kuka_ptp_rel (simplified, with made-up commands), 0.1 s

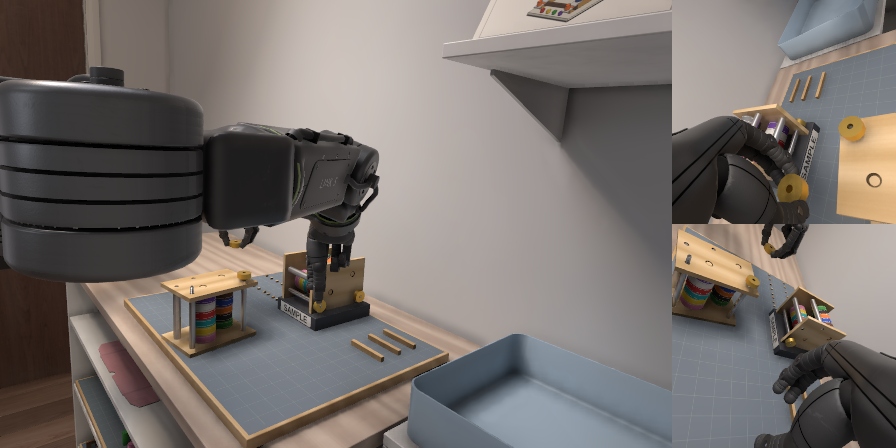R joints 74 92 -75 120 107 -56 -30, 410 -324 191, 0 0 -100, 61 79 0, 35, tips 13 15 104, 20 63 105, 5 63 105, -8 34 55, -18 33 50. L joints 76 33 -77 117 59 -70 39, 468 -3 181, 1 1 -100, -70 71 0, 19, tips 13 -23 104, 20 -54 105, 6 -54 105, -8 -35 48, -18 -34 43. Torso joints 691. Base. Camera 19 -768 401, 67 71 -20, 73 -68 6

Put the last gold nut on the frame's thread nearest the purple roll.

R: GRIP(35.1)
L: PTP_REL {A1 -0.24, A2 -1.40, A3 -0.24, A4 1.65, A5 0.59, A6 0.18, A7 -1.05}
L: GRIP(3.6)
